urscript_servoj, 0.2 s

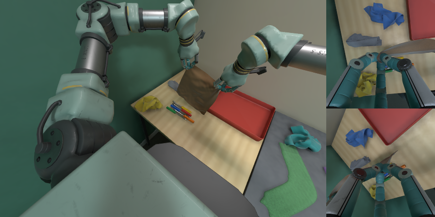R joints 107 5 -99 84 -117 82 47, 580 93 257, 39 18 -90, -89 -16 -42, 0, tips 0 -1 147, 3 9 147, -13 6 144. L joints 117 49 -110 98 -115 83 -49, 600 293 285, 44 -2 -90, 25 -96 14, 0, tips 0 6 148, 8 -6 149, -6 -3 148. Torso joints 361. Base. Camera 86 52 590, 49 41 -77, 64 -77 0
servoj([1.8706, 0.0839, -1.7249, 1.4682, -2.0487, 1.4364, 0.8133]) # right
rq_move(254) # right
set_thumb([0.000, -0.001, 0.147]) # right
set_index([0.003, 0.009, 0.147]) # right
set_middle([-0.013, 0.006, 0.144]) # right
servoj([2.0507, 0.8555, -1.9185, 1.7076, -2.0065, 1.4557, -0.8475]) # left
rq_move(255) # left
set_thumb([0.000, 0.006, 0.148]) # left
set_index([0.008, -0.006, 0.149]) # left
set_middle([-0.006, -0.003, 0.148]) # left
set_torso([0.361])
set_base([0.000, 0.000, 0.0000])

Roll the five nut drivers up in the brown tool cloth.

servoj([1.8945, 0.1670, -1.7207, 1.5530, -2.0174, 1.4777, 0.8283]) # right
rq_move(251) # right
set_thumb([0.000, 0.010, 0.141]) # right
set_index([-0.009, -0.005, 0.138]) # right
set_middle([-0.006, 0.003, 0.140]) # right
servoj([2.0671, 0.7910, -1.9102, 1.7383, -1.9935, 1.5136, -0.7878]) # left
rq_move(248) # left
set_thumb([0.000, -0.008, 0.141]) # left
set_index([-0.010, 0.006, 0.138]) # left
set_middle([0.009, 0.005, 0.138]) # left
set_base([0.000, 0.000, 0.0001])
